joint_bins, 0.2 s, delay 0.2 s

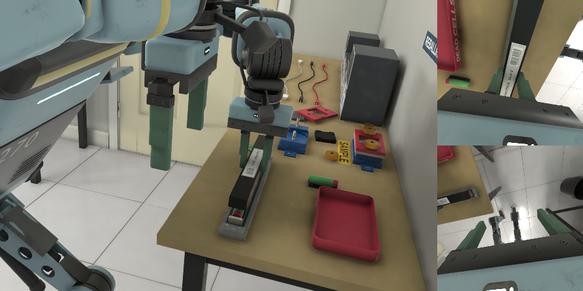R joints 154 36 -86 114 -60 99 -99, 412 -131 235, 0 0 -100, 0 -100 0, 110. L joints 139 42 -100 116 -82 85 -17, 468 167 69, 1 0 -100, -100 0 -1, 30. Torso joints 266. Base. Camera 556 -571 446, -19 88 -42, 96 26 9

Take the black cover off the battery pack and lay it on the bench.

128 128 128 128 128 128 128 255 128 133 130 147 127 128 142 0 128 128 128 128
